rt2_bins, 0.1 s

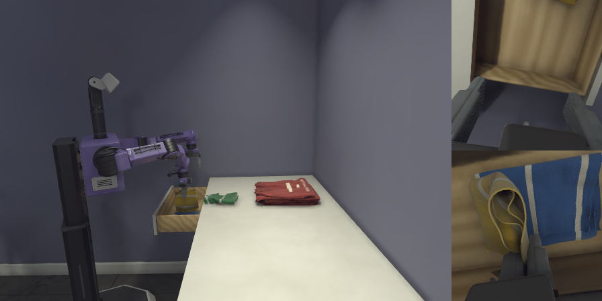R 485 106 812, 1 2 -100, -42 -91 -3, 8. L 602 310 932, -3 -8 -100, -91 41 0, 89. Base. Camera 59 -1595 1456, 38 90 -21, 92 -39 -3

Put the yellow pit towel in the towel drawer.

0 126 123 123 127 128 128 240 128 128 128 128 128 128 14 128 128 128
